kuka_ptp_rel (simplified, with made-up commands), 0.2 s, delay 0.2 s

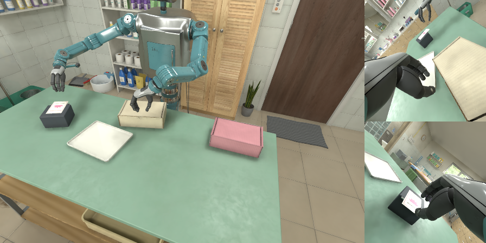R joints 44 59 -34 76 109 -32 -49, 633 -396 915, 45 24 -86, 76 40 51, 31, tips 15 24 124, 21 70 125, 4 70 125. L joints 70 16 -33 57 70 -80 -49, 637 123 923, 3 -8 -100, -34 94 -9, 29, tips 15 -25 124, 21 -69 125, 4 -68 125. Torso joints 268. Base. Camera 1296 546 1465, -74 -24 -63, -33 94 3

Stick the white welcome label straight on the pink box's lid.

R: PTP_REL {A1 0.51, A2 -6.33, A3 4.51, A4 -6.73, A5 2.64, A6 -3.08, A7 -9.79}
L: PTP_REL {A1 0.04, A2 -0.07, A3 -0.04, A4 -0.10, A5 -0.04, A6 0.03, A7 -0.01}
L: GRIP(28.5)
